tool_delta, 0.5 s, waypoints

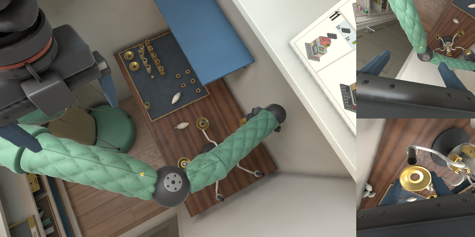R 361 951 209, -18 98 4, -29 -2 -96, 64. L -145 283 68, -3 96 -29, 77 20 61, 110. Base. Camera 1215, 2 97 24, 100 -2 0

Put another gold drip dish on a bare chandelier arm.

R525500503500500500495 L500500500 B500500500
